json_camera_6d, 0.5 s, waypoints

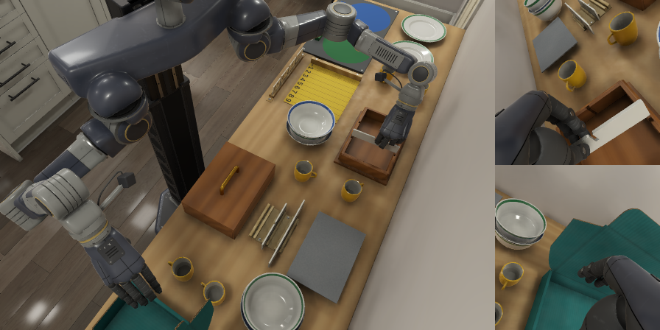R -227 220 747, 0 54 84, 70 61 -38, 96, tips 15 -12 123, 21 106 124, 4 106 125, -13 107 122, -28 104 102. L 427 -77 1139, 5 46 89, 50 -78 38, 0, tips 15 -40 125, 24 -54 126, 7 -54 125, -10 -42 56, -22 -42 50. Base. Camera 1877, 0 -54 -84
{"right": {"position": [-0.227, 0.220, 0.747], "rotation": [0.716, -0.588, 0.377, 0.698, 0.605, -0.383], "gripper": 0.096, "thumb": [0.015, -0.012, 0.123], "index": [0.021, 0.106, 0.124], "middle": [0.004, 0.106, 0.125], "ring": [-0.013, 0.107, 0.122], "little": [-0.028, 0.104, 0.102]}, "left": {"position": [0.427, -0.077, 1.139], "rotation": [-0.863, -0.425, 0.274, 0.503, -0.778, 0.376], "gripper": 0.000, "thumb": [0.015, -0.040, 0.125], "index": [0.024, -0.054, 0.126], "middle": [0.007, -0.054, 0.125], "ring": [-0.010, -0.042, 0.056], "little": [-0.022, -0.042, 0.050]}, "base": [0.000, 0.000, 0.000]}

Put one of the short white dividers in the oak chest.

{"right": {"position": [-0.227, 0.220, 0.747], "rotation": [0.716, -0.588, 0.377, 0.698, 0.605, -0.382], "gripper": 0.096, "thumb": [0.015, -0.012, 0.123], "index": [0.021, 0.106, 0.124], "middle": [0.004, 0.106, 0.125], "ring": [-0.013, 0.107, 0.122], "little": [-0.028, 0.104, 0.102]}, "left": {"position": [0.433, -0.080, 1.143], "rotation": [-0.855, -0.410, 0.316, 0.518, -0.696, 0.498], "gripper": 0.000, "thumb": [0.017, -0.055, 0.119], "index": [0.023, -0.047, 0.122], "middle": [0.006, -0.046, 0.122], "ring": [-0.010, -0.043, 0.056], "little": [-0.021, -0.041, 0.052]}, "base": [0.000, 0.000, 0.000]}
